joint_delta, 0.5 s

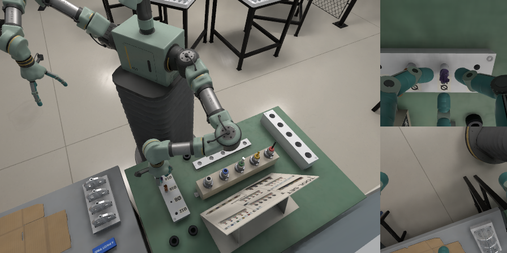R joints -25 134 20 118 -78 75 107, 397 -336 318, 0 0 -100, 0 100 0, 142, tips 0 -82 147, 71 41 147, -71 41 147. L joints 73 56 -91 116 -135 97 -63, 419 281 81, 0 1 -100, -7 -100 -1, 32, tips 0 25 146, 20 -12 147, -22 -12 147. Torso joints 415. Base. Camera 724 598 1044, -52 -28 -80, -49 87 1

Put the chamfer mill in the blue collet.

L472493495483486471508484t500492500i491505500m507504500 B500500500
